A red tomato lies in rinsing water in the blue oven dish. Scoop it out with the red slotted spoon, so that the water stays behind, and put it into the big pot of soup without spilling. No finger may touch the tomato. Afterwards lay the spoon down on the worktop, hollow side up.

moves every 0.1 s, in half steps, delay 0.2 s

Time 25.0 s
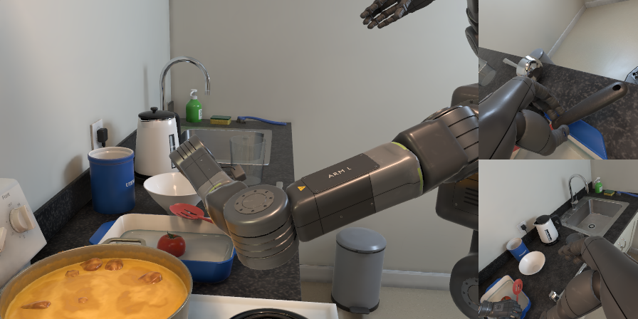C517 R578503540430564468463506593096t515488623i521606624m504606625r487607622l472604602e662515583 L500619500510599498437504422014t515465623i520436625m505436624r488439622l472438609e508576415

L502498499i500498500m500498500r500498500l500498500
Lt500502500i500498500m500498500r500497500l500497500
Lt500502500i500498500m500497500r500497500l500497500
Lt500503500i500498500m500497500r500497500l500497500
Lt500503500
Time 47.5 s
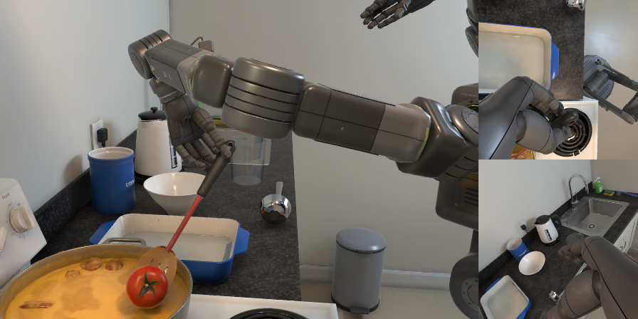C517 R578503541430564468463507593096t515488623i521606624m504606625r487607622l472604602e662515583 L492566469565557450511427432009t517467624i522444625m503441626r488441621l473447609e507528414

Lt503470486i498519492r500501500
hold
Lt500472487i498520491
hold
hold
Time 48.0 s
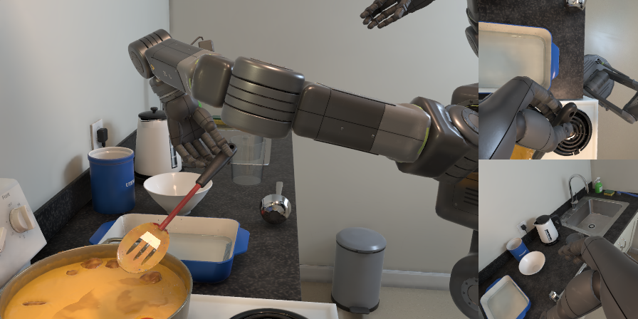C517 R578503540430564468463506593096t515488623i521606624m504606625r487607622l472604602e662515583 L492566469565557450512427433007t521464624i520440626m503443625r488446619l473447609e507528414

hold
Lt500472487r500500501
hold
Lt499472487
hold
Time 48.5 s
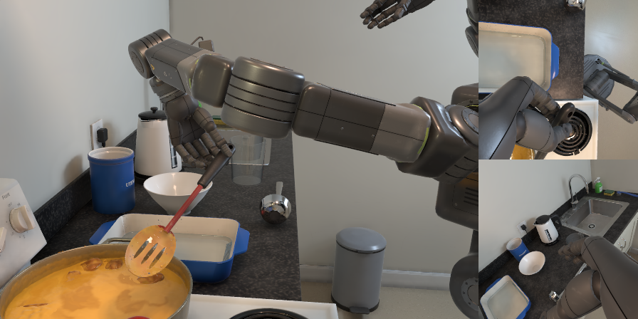C517 R578503540430564468463506593096t515488623i521606624m504606625r487607622l472604602e662515583 L492566469565557450512427433007t520464624i517440625m503443625r488446620l473447609e507528414

Lt498472487i503520492r500501500
hold
Lt498472487r500502499
hold
hold
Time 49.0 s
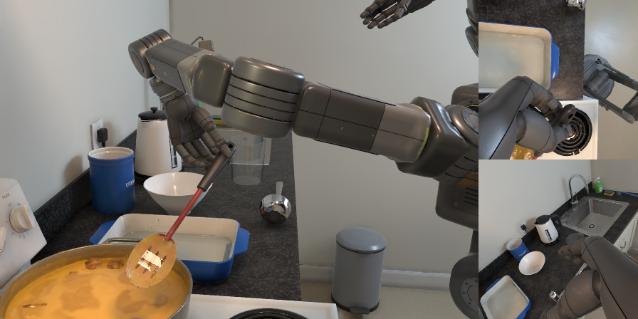C517 R578503540430564468463507593096t515488623i521606624m504606625r487607622l472604602e662515583 L492566469565557450512427433008t518464624i521441625m503442625r488445621l473447609e507528414

hold
Lt497471487i499518492
hold
hold
hold
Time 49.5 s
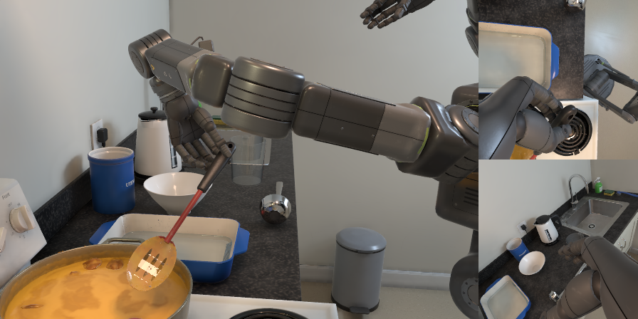C517 R578503540430564468463507593096t515488623i521606624m504606625r487607622l472604602e662515583 L492566469565557450512427433008t518465624i521441625m503442625r488444621l473447609e507528414

hold
hold
hold
hold
hold
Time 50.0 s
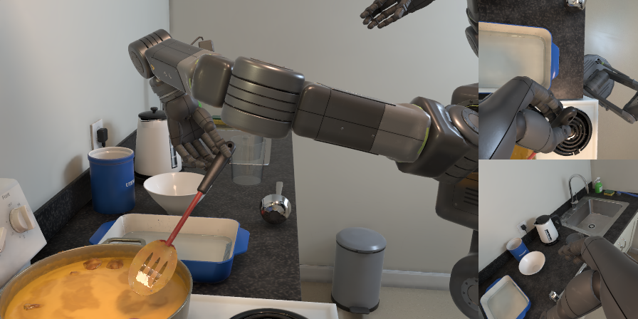C517 R578503540430564468463507593096t515488623i521606624m504606625r487607622l472604602e662515583 L492566469565557450512427433009t517465624i521442625m503442625r488444621l473447609e507528414

Lt497470486i499517493m501511495r500505498
hold
hold
hold
hold
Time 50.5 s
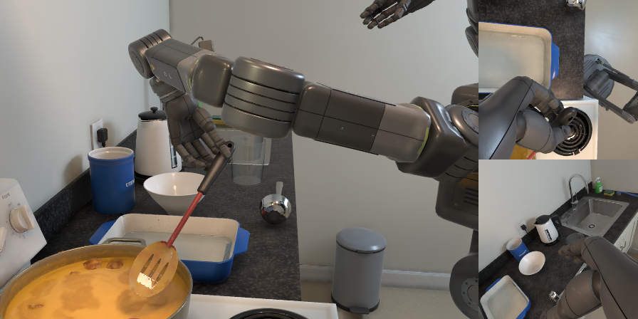C517 R578503540430564468463507593096t515488623i521606624m504606625r487607622l472604602e662515583 L492566469565557450512427433009t516465624i522442625m503442625r488444621l473447609e507528414

hold
hold
hold
hold
Lr501506497
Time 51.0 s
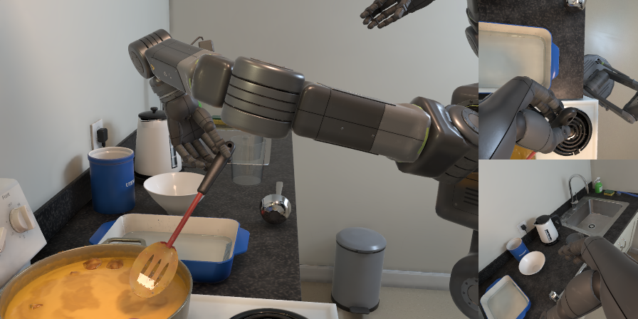C517 R578503540430564468463507593096t515488623i521606624m504606625r487607622l472604602e662515583 L492566469565557450512427433009t516465624i522442625m503442625r487444621l473447609e507528414

hold
hold
hold
hold
hold
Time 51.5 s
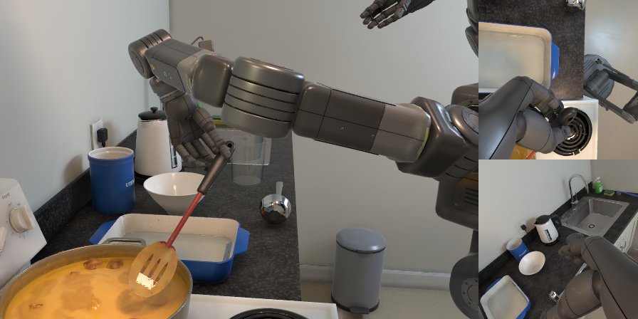C517 R578503540430564468463507593096t515488623i521606624m504606625r487607622l472604602e662515583 L492566469565557450512427433009t516466624i522442625m503442625r488444621l473447609e507528414

Lt497471487
hold
hold
hold
hold
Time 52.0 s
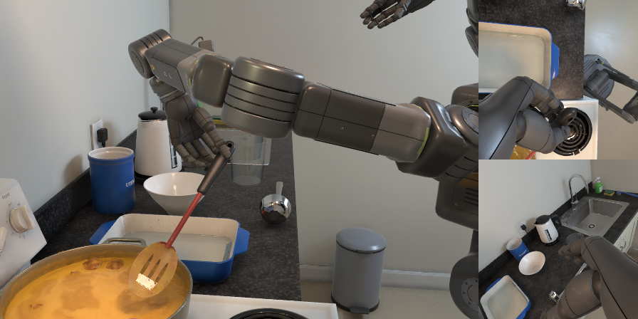C517 R578503540430564468463507593096t515488623i521606624m504606625r487607622l472604602e662515583 L492566469565557450512427433009t516466624i522442625m503442625r488444621l473447609e507528414

hold
L513506519496498501500
L523518539492494500500
L535530563485492500500e493490543
L544540579484490500500e491486560
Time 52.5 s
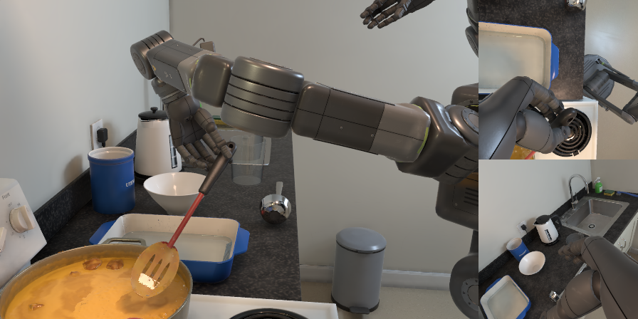C517 R578503540430564468463506593096t515488623i521606624m504606625r487607622l472604602e662515583 L493567471566556449512426434009t516466624i522443625m503442625r488444621l473447609e507528415

L548548589482488501500e492488570
L550552588481486499500
L548552587481486499500e491514577
L547552585484486500500
L543552584486484502500
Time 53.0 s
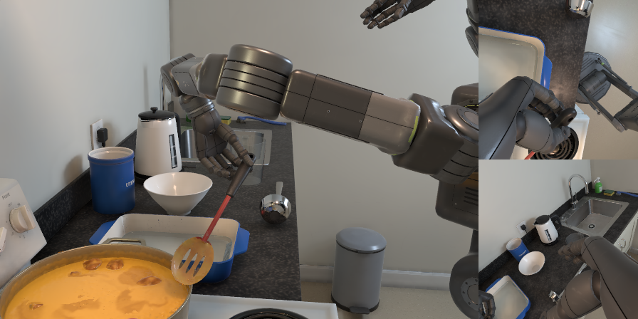C517 R578503541430564468463507593096t515488623i521606624m504606625r487607622l472604602e662515583 L504578492571547448517417448009t516466624i522442625m503442625r488444621l473447609e504526430

L542552582488482503500
L540554581493482504500e502532564
L537552579495482505500
L535552578495482505500
L534550576495482505500
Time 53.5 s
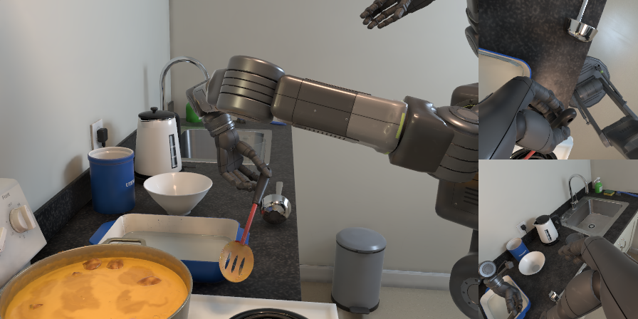C517 R578503541430564468463507593096t515488623i521606624m504606625r487607622l472604602e662514583 L513591511577543453524412459009t515466624i522443625m503442625r488444621l473447609e504532450

L530554569495482505500
L528556559495484505500m502511495r501507497
L521556540497488505500
L512554524e510526529
L506556509499496502500e508524521
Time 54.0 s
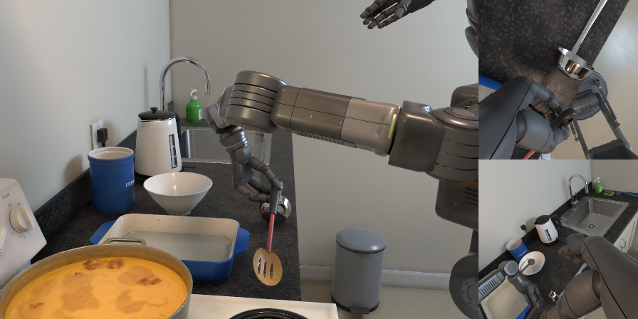C517 R578503541430564468463507593096t515488623i521606624m504606625r487607622l472604602e662514583 L522607532582544463534412468009t515466624i522443625m504442625r488444621l473447609e507540466

L502556501e506528513
L501546498t498470486m500510496r501507496e504526509
L501536498e503520505
L500518500
L501506498502500499500i497518492r500504498
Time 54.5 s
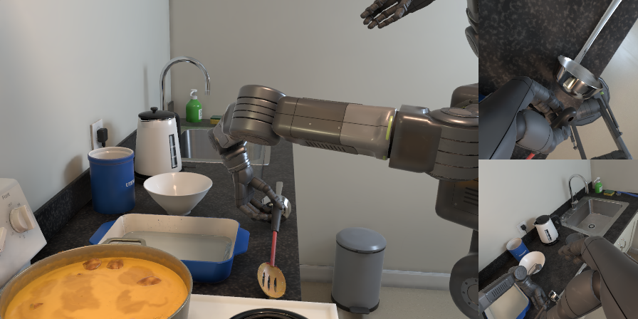C517 R578503541430564468463506593096t515488623i521606624m504606625r487607622l472604602e662514583 L523621534582545465535412469009t516466624i522442625m504442625r488445620l473447609e508547471

hold
hold
Li501517493r501504498
hold
hold
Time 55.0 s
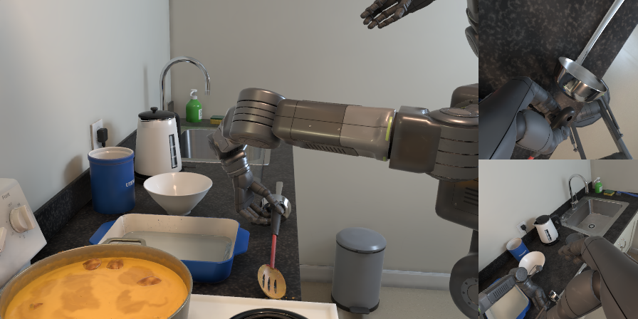C517 R578503541430564468463507593096t515488623i521606624m504606625r487607622l472604602e662514583 L523623534582545465535412469009t515465624i518442625m504442625r488445619l473447609e508548471

L500496500
hold
Lt498471487r500503499
hold
hold
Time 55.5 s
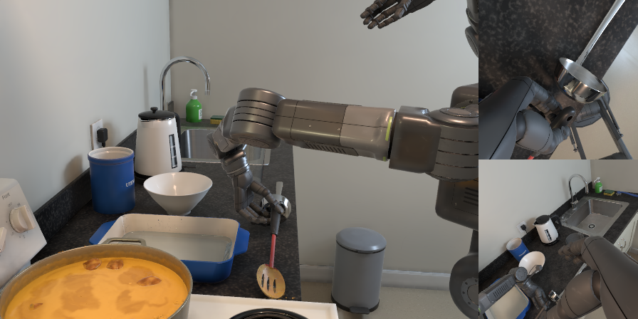C517 R578503541430564468463507593096t515488623i521606624m504606625r487607622l472604602e662515583 L523623534582545465535412469009t515465624i519442625m504442626r489445619l473447609e508548471

hold
hold
hold
hold
hold
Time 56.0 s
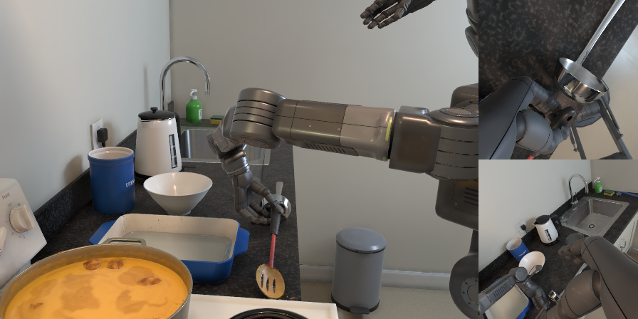C517 R578503541430564468463507593096t515488623i521606624m504606625r487607622l472604602e662515583 L523623534582545465535412469009t515465624i519442625m504442626r488445619l473447609e508548471

hold
hold
hold
hold
hold
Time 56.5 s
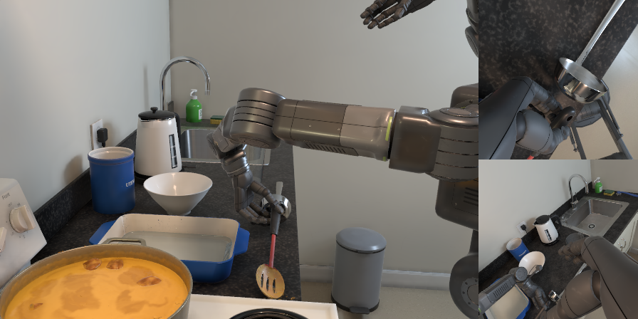C517 R578503541430564468463507593096t515488623i521606624m504606625r487607622l472604602e662515583 L523623534582545465535412469009t515465624i519442625m504442626r488445619l473447609e508548471

hold
hold
hold
hold
hold
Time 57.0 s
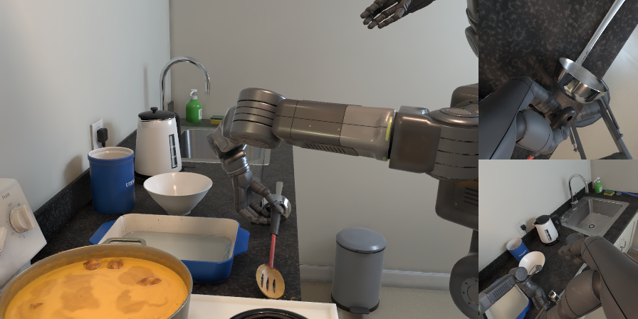C517 R578503541430564468463507593096t515488623i521606624m504606625r487607622l472604602e662515583 L523623534582545465535412469009t515465624i519442625m504442626r488445619l473447609e508548471

hold
hold
hold
hold
hold
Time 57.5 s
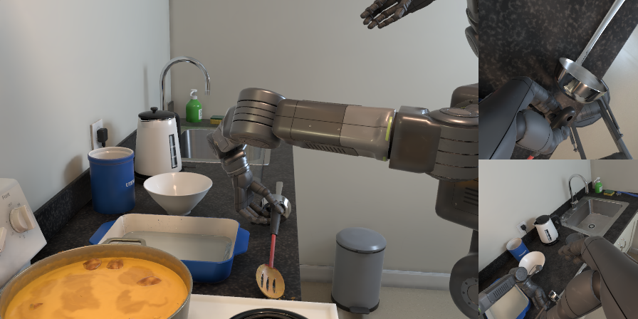C517 R578503541430564468463507593096t515488623i521606624m504606625r487607622l472604602e662515583 L523623534582545465535412469009t515465624i519442625m504442626r488445619l473447609e508548471

hold
hold
hold
hold
hold
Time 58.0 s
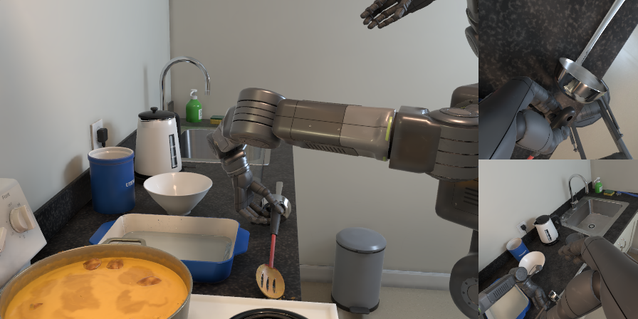C517 R578503541430564468463507593096t515488623i521606624m504606625r487607622l472604602e662515583 L523623534582545465535412469009t515465624i519442625m504442626r488445619l473447609e508548471

hold
hold
hold
hold
hold
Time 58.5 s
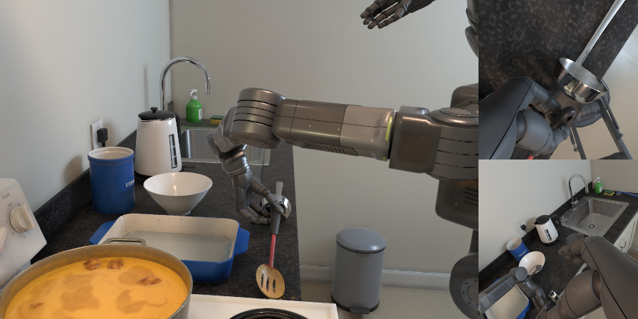C517 R578503541430564468463507593096t515488623i521606624m504606625r487607622l472604602e662515583 L523623534582545465535412469009t515465624i519442625m504442626r488445619l473447609e508548471

hold
hold
Li500518492m501511495
hold
hold
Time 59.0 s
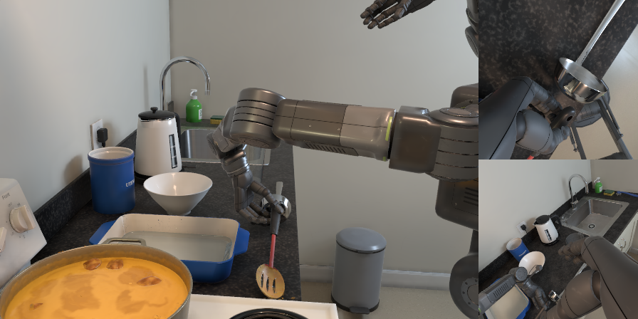C517 R578503541430564468463507593096t515488623i521606624m504606625r487607622l472604602e662515583 L523623534582545465535412469009t515465624i519442625m504442626r488445619l473447609e508548471

hold
hold
hold
hold
hold
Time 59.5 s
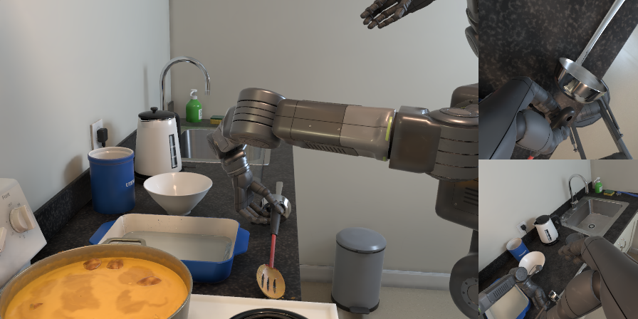C517 R578503541430564468463507593096t515488623i521606624m504606625r487607622l472604602e662515583 L523623534582545465535412469009t515465624i518442625m505442626r488445619l473447609e508548471

hold
hold
hold
hold
hold
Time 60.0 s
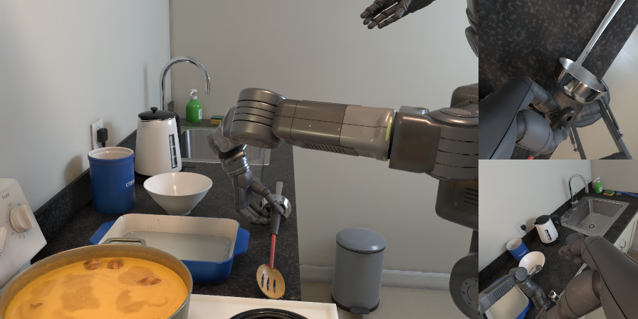C517 R578503541430564468463507593096t515488623i521606624m504606625r487607622l472604602e662515583 L523623534582545465535412469009t514465624i518442625m505442626r488445619l473447609e508548471

hold
hold
L502502499498498507500
L502506501495496514500t499472488i502519492r500502499
L502512501492496523500
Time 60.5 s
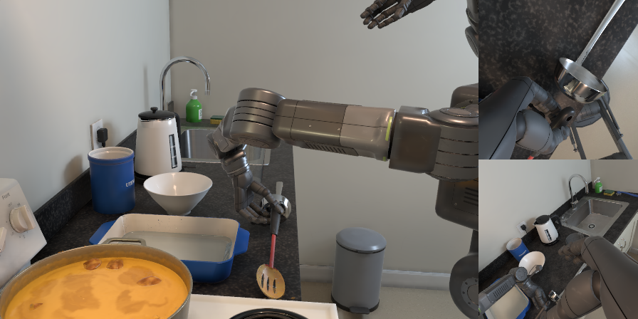C517 R578503541430564468463507593096t515488623i521606624m504606625r487607622l472604602e662515583 L523623534582545465535412469009t514465624i518442625m505442626r488445619l473447609e508548471

L502518501491494527500
L503522503489494528500e508494516
L499520502491494527500e508496516
L499516502492494525500e509494518
L498510501493496522500t499478492i500514495m500508496r500502499e507494511
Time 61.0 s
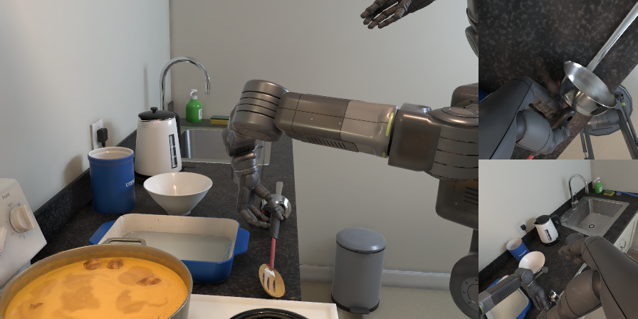C517 R578503541430564468463507593096t515488623i521606624m504606625r487607622l472604602e662514583 L522627534574557465552418477009t515465624i521442625m505442626r488444620l473447609e510545474

L501502498497496519500t499492498i500505499m500503499r500501500e501496504
L505500495503494518500t500501500i500499500m500499500r500499500
L507498494508492523500t500501500l500498500
L509500494511490526500t500499500l500499500e493480481
L511498495510490529500t500499500l500499500e493488481
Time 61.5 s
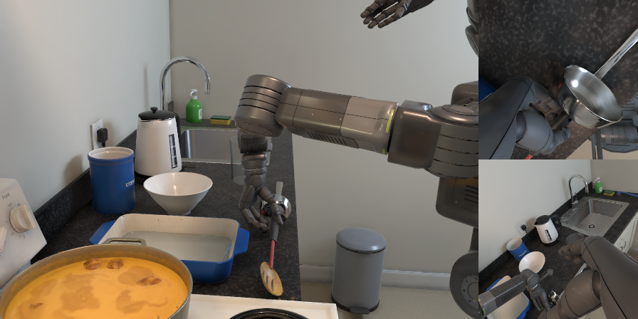C517 R578502541430564468463507593096t515488623i521606624m504606625r487607622l472604602e662514583 L522630535564569466568429483011t515467624i521441626m505441626r488444620l473447609e511543475

L513500493510490530500t500502499i500497499m500497499r500497500l500497500e495494487
L511496495511490532500t500508499i499491499m500491499r500494500l500489500e498486492
L513500494512488530500t500502500i500496500m499496500r500493501l500491500e499492496
L514496496512488530500t500505500i500494500m499494500r500490501l500489500e503490503
L514498496510490529500r500492501l500491500e504496507
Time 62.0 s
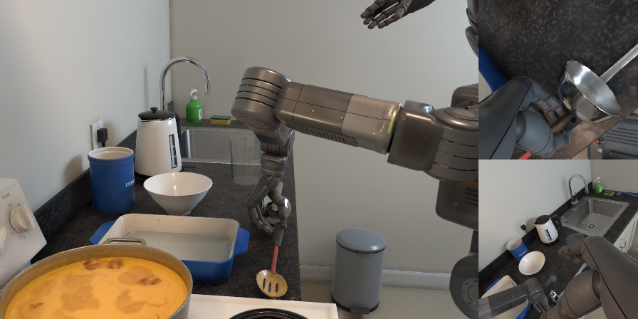C517 R578503541430564468463507593096t515488623i521606624m504606625r487607622l472604602e662515583 L524631534544587479587452485022t515472624i521435625m505435625r488439620l473440609e509539472

L512500497509490527500t500508500i500491500m500491500r500489501l500488500
L512500497509490525500t500502500i500498500m500498500r500498501l500496500
L511502495508492523500t500506500i500495500m500495500r500494501l500494500
L511498495505494519500t500502500i500499500m500498500r500498500l500498500e508502516
L505482495503496512500t500508500i500492500m500492500r500492500l500492500e500500500
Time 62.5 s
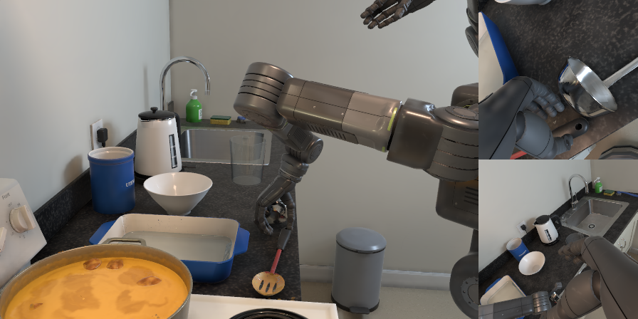C517 R578503541430564468463507593096t515488623i521606624m504606625r487607622l472604602e662514583 L526632534524597490596475490034t515478624i521428625m504428625r488427622l473426609e510538474

L499462496t500509500i500491500m500491500r500492500e497486490
L495446495r500494500l500495500e498468484
L495438495501500502500t500501500i500499500m500499500r500501500l500499500
L498430492502500506500t500504500i500497500m500497500r500497500l500494500
L501420489503500510500t500508500i500492500m500492500r500492500l500492500
